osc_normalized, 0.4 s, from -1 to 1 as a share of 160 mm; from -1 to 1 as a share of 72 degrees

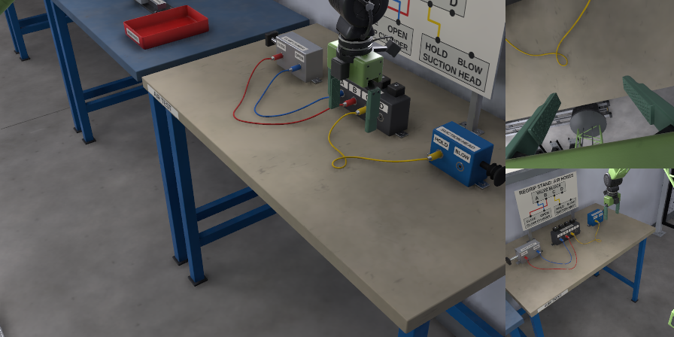R 897 -227 191, 0 0 -100, 3 -100 0, 104. Base. Camera 194 -1096 853, 39 72 -58, 86 -51 -5

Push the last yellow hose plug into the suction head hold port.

done
